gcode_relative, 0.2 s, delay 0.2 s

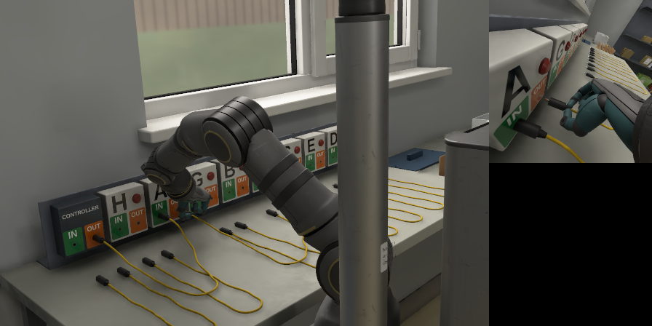R 588 -108 45, 41 -6 -91, -14 -99 0, 0, tips 14 30 90, 16 44 92, 6 38 52. Base. Camera -376 628 487, 70 -67 -25, -70 -71 -6

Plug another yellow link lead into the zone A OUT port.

G91 G1 X5.5 Y-0.8 Z1.5 A0.0 B0.0 C0.0 S0.1
